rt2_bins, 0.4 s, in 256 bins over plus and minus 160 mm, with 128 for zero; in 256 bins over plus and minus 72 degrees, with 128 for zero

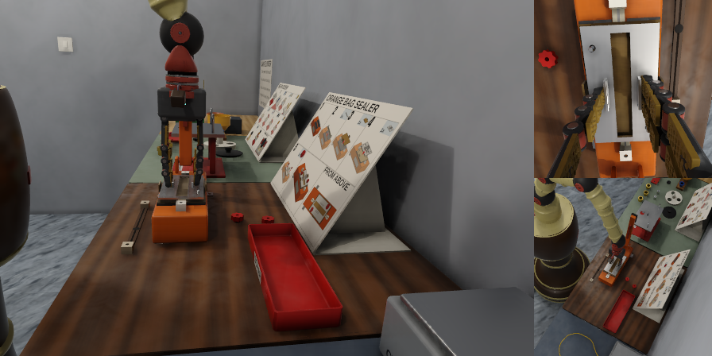R 481 -180 93, -1 1 -100, -93 36 1, 43. Base. Camera 242 -908 312, 50 82 -28, 86 -51 5

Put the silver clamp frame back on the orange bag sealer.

0 128 128 125 128 128 128 142 128 128 128
